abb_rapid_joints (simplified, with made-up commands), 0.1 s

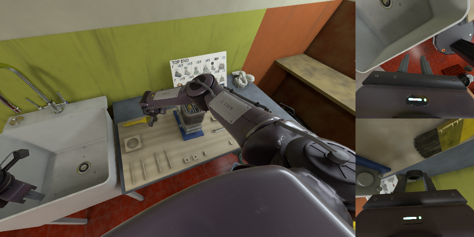R joints 78 10 -121 49 -50 -33 -7, 698 -211 845, 56 -41 -72, 61 79 3, 43. L joints 113 69 -126 108 -77 3 -94, 418 365 972, -4 3 -100, -67 -75 0, 30. Torso joints 796. Base. Head -28 52. Camera 124 -33 1500, 54 -29 -79, -47 -88 0
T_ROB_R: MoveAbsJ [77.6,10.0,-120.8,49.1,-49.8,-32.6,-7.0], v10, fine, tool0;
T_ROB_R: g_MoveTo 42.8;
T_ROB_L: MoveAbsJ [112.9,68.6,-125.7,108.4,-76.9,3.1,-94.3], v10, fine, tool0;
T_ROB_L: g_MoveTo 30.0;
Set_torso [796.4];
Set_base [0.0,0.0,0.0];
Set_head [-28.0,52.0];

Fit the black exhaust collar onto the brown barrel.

T_ROB_R: MoveAbsJ [84.4,18.1,-115.6,61.3,-53.8,-31.6,-3.1], v500, fine, tool0;
T_ROB_R: g_MoveTo 32.9;
T_ROB_L: MoveAbsJ [113.0,68.7,-125.7,108.5,-77.0,3.0,-94.3], v10, fine, tool0;
Set_base [0.0,0.1,0.0];
